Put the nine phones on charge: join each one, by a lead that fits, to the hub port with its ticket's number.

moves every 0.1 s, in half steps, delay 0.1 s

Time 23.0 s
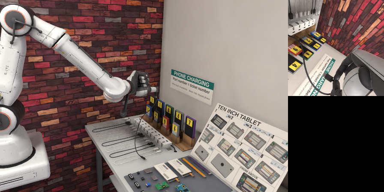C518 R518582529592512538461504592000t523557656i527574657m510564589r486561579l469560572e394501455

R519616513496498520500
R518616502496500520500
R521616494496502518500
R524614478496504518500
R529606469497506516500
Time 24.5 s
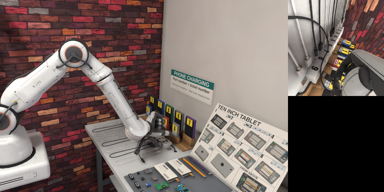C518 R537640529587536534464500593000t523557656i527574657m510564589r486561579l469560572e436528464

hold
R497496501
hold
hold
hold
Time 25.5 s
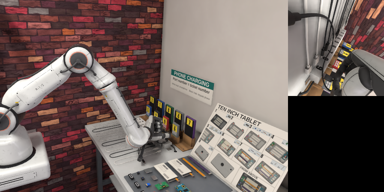C518 R536642529588525541458502591000t524557656i527574657m510564589r486561579l469560572e440533463

Rt502509495i501493496
R498508499t502510495i501492496
Rt502511494i502491495
R496506499t502512493i502490494
Rt503514492i502489493
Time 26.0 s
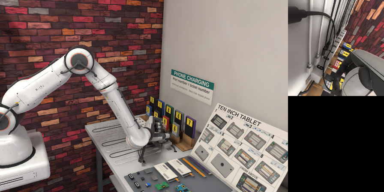C518 R537642529588524541457502590000t523557656i527574657m510564589r486561579l469560572e441534463

R494504498i502488493
R494498498
R494492498
R497492497
R497494495t502510494i502491495
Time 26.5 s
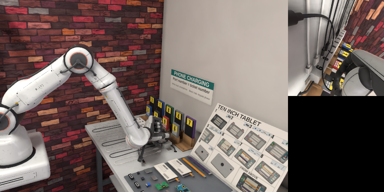C518 R536642529588525541457502590000t523557656i526574657m510564589r486561579l469560572e441534463

R497500495t502507496i501494497
R499504497
R500506500
R498504499
R496506499t502508496
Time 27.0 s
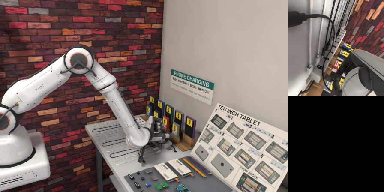C518 R536642529588525541457502590000t523557656i527574657m510564589r486561579l469560572e441534462

R496510499t502509495i501493496
Rt503511494i502491495
Rt503512494
Rt503513493i502489494
Rt503514492i502488493
R496506499t504514492
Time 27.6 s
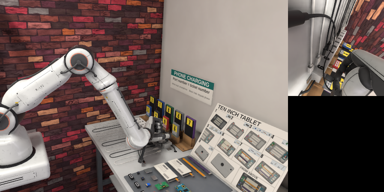C518 R537642529588524541457502590000t522557656i526574657m510564589r486561579l469560572e441534462

R496498499
R496492499
R497490503
R500494506t503511494i502491495
R501500504t502508496i501494497
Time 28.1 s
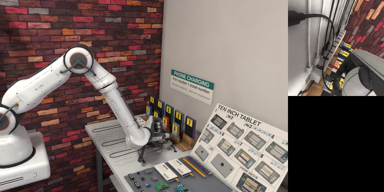C518 R536642529588525541457502590000t523557656i527574657m510564589r486561579l469560572e441534463

R500504500
R500504500
R498504499
R498506499
R496508499t503509495i502493496
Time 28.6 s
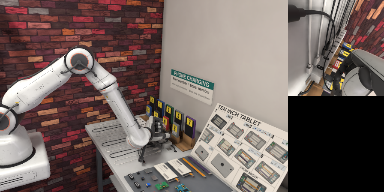C518 R537642530588525541457502590000t523557656i527574657m510564589r486561579l469560572e441534463

R496508499t503510494i502492495
Rt503511494i502491495
Rt503513493i501489494
Rt504514492i502488493
hold
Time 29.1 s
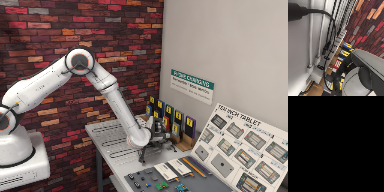C518 R537643530588524541457502590000t522556656i526574657m510564589r486561579l469560572e442535463

R495498496
R495492496
R496492492
R496494492t503513493i499490494
R496500494t502509495i498493496
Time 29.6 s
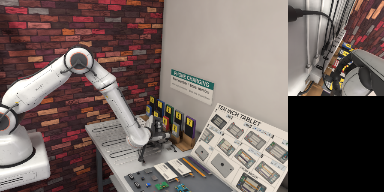C518 R537642529588525541457502590000t523556656i530574657m510564589r486561579l469560572e441534463

R497504497t502508496i498494497
R498506499
R498504499
R498506499
R498506499
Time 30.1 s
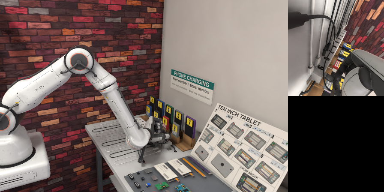C518 R536643529588525541457502590000t523557656i527574657m510564589r486561579l469560572e441535463

hold
hold
hold
R492476493501500504500
R486456485501502511500
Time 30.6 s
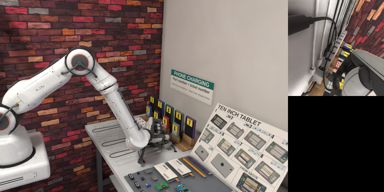C518 R536644529588525541457502590000t523557656i527573657m510564589r486561579l469560572e441534462

R487458470501502528500t502508496i501494497
R488478458502504547500
R493492451498508556500t502509495i501493496
R494500454496512558500t502510495i502492496
R496508454493516559500t502511494i502491495
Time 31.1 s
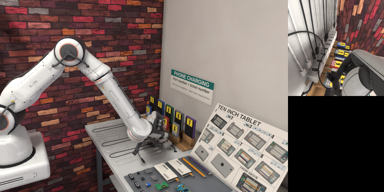C518 R533638520577550539462489592000t524557656i527573657m510564589r486561579l469560572e434525457

R495514456490518556500t502512493i502490494
R495520458487524553500t502513492i502489493
R494524460484528549500t502514492i502488493
R494524460483532547500
R494524460483536545500
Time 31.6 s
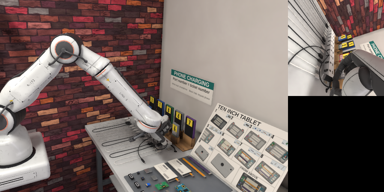C518 R530645508548586520488484598000t525558656i529573657m510564589r486561579l469560572e433523455

R492524461483540541500
R492528461482542536500
R494532468483538526500
R495538475488528517500
R494540487493516508500
